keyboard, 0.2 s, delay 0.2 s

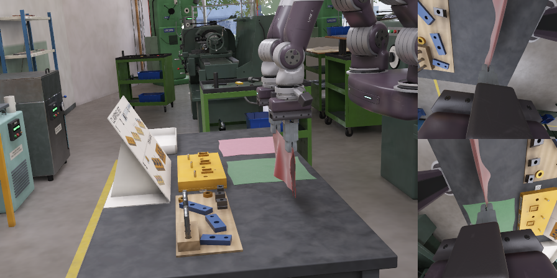R 174 315 1351, 0 100 0, -100 0 -8, 2. L 185 316 1150, 0 100 0, 100 0 7, 2. Base. Camera 506, -1 24 97, 100 6 0

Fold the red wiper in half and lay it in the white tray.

R> x2 L> x2 B 18 -40 0.0
